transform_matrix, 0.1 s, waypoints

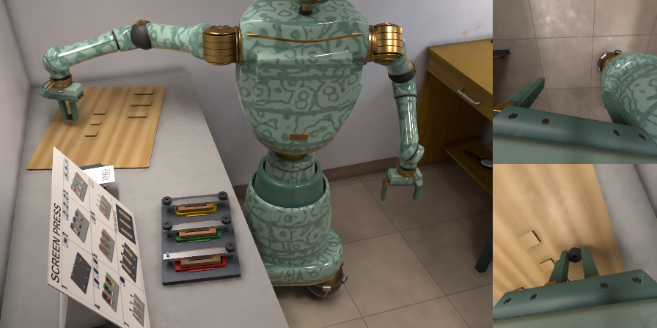R -4 -771 848, 1 -1 -100, -22 -98 0, 24. L 83 406 528, 1 0 -100, 0 -100 0, 110. Base. Camera 1432 -195 1744, -79 2 -61, 2 100 0
right matrix: 0.975 -0.222 0.008 -0.004 -0.222 -0.975 -0.007 -0.771 0.009 0.005 -1.000 0.848; gripper: 0.024
left matrix: 1.000 -0.002 0.008 0.083 -0.002 -1.000 0.002 0.406 0.008 -0.002 -1.000 0.528; gripper: 0.110
base: 0.000 0.000 0.000

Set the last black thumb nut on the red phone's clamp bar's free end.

right matrix: 0.994 -0.110 0.004 0.024 -0.110 -0.994 0.002 -0.745 0.004 -0.002 -1.000 0.869; gripper: 0.018
left matrix: 1.000 0.000 -0.001 0.083 0.000 -1.000 0.000 0.406 -0.001 0.000 -1.000 0.528
